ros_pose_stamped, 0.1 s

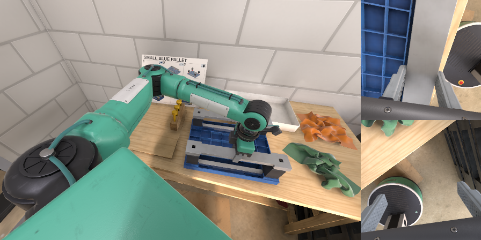R 549 -372 1045, 0 0 -100, 0 -100 0, 110. L 475 67 933, 0 0 -100, -88 -47 0, 44. Base. Head 39 46. Camera 111 50 1424, 54 44 -72, 63 -78 0
right_pose: {position: {x: 0.5490, y: -0.3721, z: 1.0447}, orientation: {x: 1.000, y: 0.000, z: 0.000, w: 0.000}}
right_gripper: {position: 0.1100}
left_pose: {position: {x: 0.4754, y: 0.0673, z: 0.9330}, orientation: {x: -0.857, y: 0.516, z: 0.001, w: 0.001}}
left_gripper: {position: 0.0435}
base: {forward: 0.0000, left: 0.0000, turn_left: 0.000}
head: {pan: 0.681, tilt: 0.800}

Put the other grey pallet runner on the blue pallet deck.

right_pose: {position: {x: 0.5491, y: -0.3725, z: 1.0445}, orientation: {x: 1.000, y: 0.000, z: 0.000, w: 0.001}}
left_pose: {position: {x: 0.4765, y: 0.0670, z: 0.9241}, orientation: {x: -0.857, y: 0.516, z: 0.001, w: 0.001}}
left_gripper: {position: 0.0337}
base: {forward: 0.0000, left: -0.0001, turn_left: 0.000}
